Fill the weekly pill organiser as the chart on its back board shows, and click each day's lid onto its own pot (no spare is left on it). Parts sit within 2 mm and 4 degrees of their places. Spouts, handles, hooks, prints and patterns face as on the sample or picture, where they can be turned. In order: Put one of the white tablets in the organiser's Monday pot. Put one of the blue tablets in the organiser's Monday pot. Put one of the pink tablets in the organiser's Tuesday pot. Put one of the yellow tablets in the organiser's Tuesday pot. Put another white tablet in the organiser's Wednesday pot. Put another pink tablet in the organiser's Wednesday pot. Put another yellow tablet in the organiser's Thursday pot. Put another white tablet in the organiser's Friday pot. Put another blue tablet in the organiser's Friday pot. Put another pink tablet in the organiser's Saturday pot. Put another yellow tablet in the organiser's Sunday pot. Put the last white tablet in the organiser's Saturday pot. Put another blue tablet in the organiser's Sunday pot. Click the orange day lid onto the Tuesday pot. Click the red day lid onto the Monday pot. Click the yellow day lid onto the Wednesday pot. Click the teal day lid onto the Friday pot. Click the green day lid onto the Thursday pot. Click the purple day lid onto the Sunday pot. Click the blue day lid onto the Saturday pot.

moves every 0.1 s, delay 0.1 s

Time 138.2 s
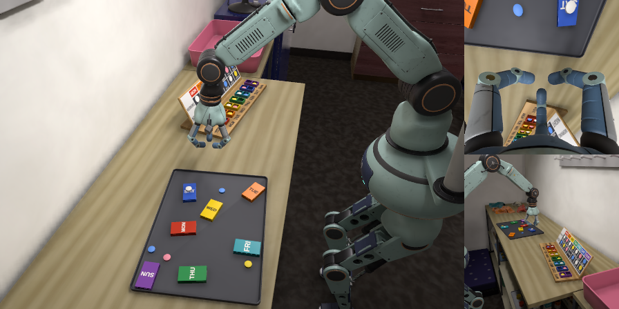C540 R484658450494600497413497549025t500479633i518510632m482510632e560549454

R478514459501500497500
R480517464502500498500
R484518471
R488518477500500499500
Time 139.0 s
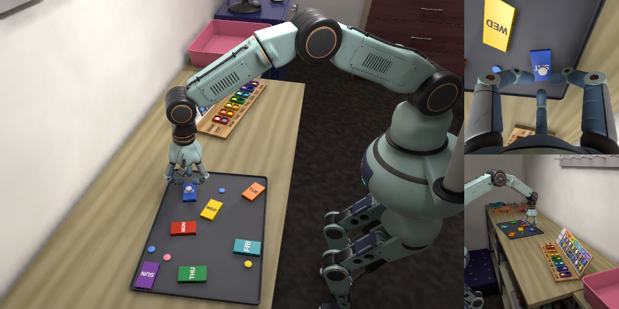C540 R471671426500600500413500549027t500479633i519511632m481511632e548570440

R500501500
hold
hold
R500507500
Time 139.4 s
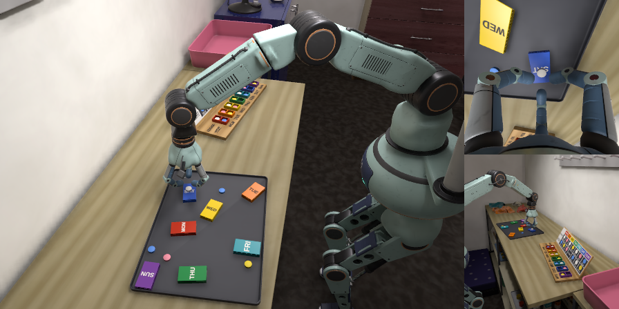C540 R470672426500600500413500549027t500479633i519511632m481511632e547571440

R500513500
R500514500
R500512500
R500509500
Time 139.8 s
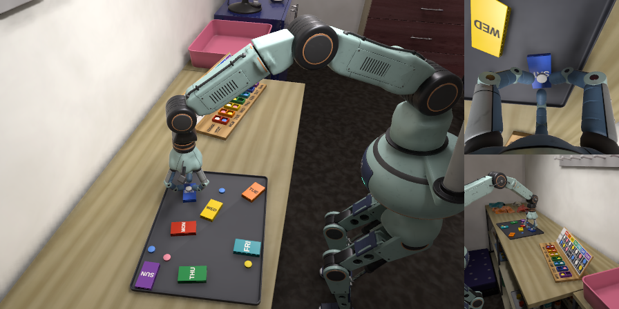C540 R470677426500600500413500549027t500479633i519511632m481511632e546573440

R500506500
hold
hold
Rt500506500i496498500m504498500
hold
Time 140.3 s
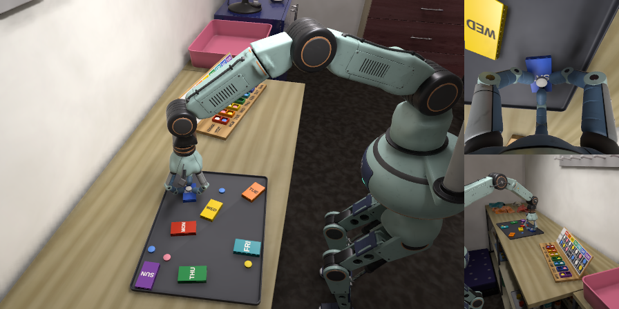C540 R470679426500600500413500549027t500479633i519511632m481511632e546575440

Ri496498500m504498500
Rt500504500i496498500m504498500
Rt500504500i496498500m504498500
Ri496498500m504498500
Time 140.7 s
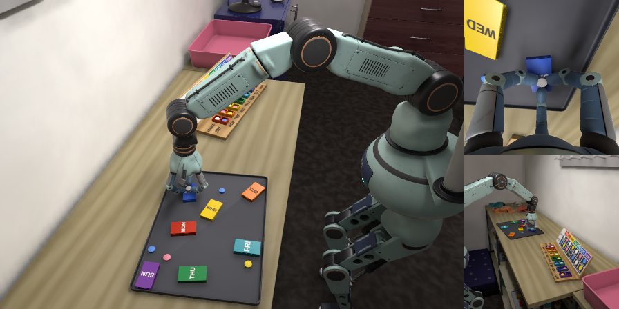C540 R470679426500600500413500549016t500485633i514509632m486508632e546575440

Rt500499500i500499500m501500500
Rt500501498i498498498m503498498
Rt500502498i497498497m503498497
R501497501i496498498m504497498
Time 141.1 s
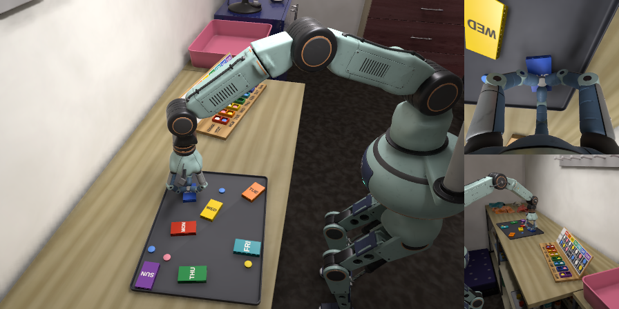C540 R470679426500600500413500549012t500486632i513507632m488507633e546575440

R501493502t500503499m503498498
R503489506
R507486511
R511483519
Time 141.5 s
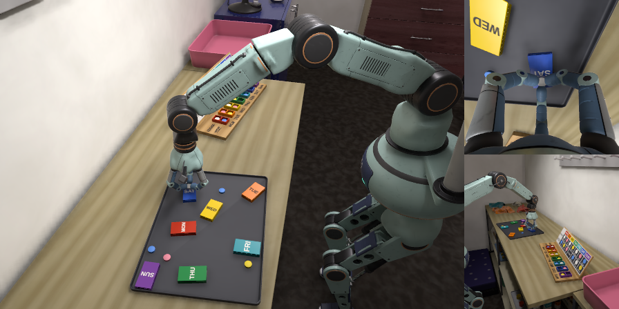C540 R471676427500600500413500549012t500487633i512507632m488507632e547572440

R516482528
R520484536
R523486541
R525489544
